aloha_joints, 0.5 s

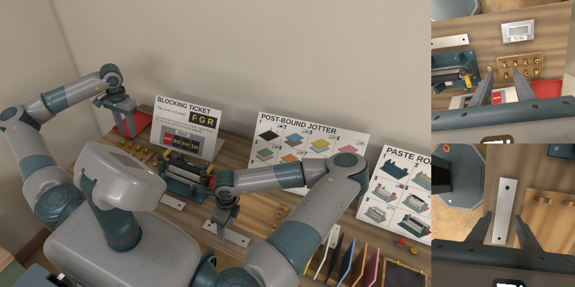R joints 96 22 -111 135 -99 73 23, 386 -63 33, 0 0 -100, 100 0 0, 56. L joints 95 71 -79 110 -83 104 -138, 514 449 208, 0 0 -100, -2 100 0, 46. Torso joints 670. Base. Camera -123 -306 992, 64 35 -68, 46 -89 -2
[1.656, 1.234, -1.386, 1.924, -1.455, 1.811, -2.416, 0.36, 1.674, 0.383, -1.932, 2.350, -1.736, 1.277, 0.407, 0.44, 0.670, 0.000, 0.000, 0.000]

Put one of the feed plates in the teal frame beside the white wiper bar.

[1.656, 1.234, -1.386, 1.924, -1.455, 1.811, -2.416, 0.36, 1.637, 0.377, -1.954, 2.340, -1.784, 1.275, 0.424, 0.44, 0.670, 0.000, 0.000, 0.000]
